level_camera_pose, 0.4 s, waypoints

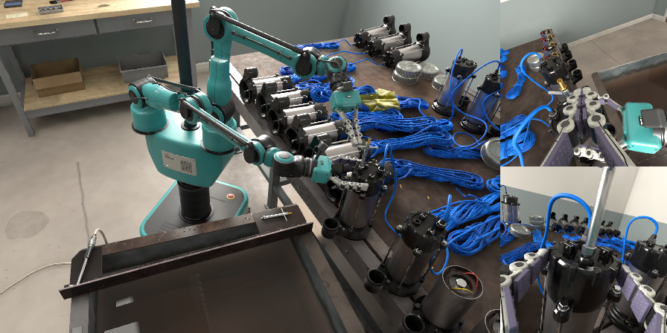R 376 778 859, 99 5 -12, -12 0 -99, 99. L 333 658 881, 16 47 -87, -98 1 -18, 0. Camera 1031, 1 66 75, 100 -2 0
R594695465599505488488500401099 L583665470516547413402501482000

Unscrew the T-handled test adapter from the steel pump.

R595695465599506488488500401080 L585667475516547413402500482027
